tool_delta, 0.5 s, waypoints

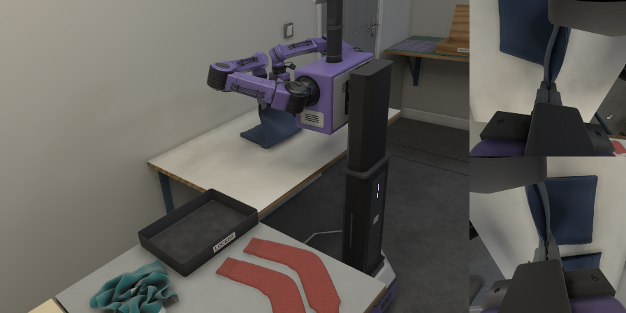R 156 689 1908, -1 100 -4, -72 2 70, 7. L 63 690 1812, 3 100 0, 72 -2 -70, 6. Base. Camera 900, -5 46 89, 100 10 0

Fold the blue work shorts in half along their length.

R499560550507500499497 L497441548493500499498 B500500500
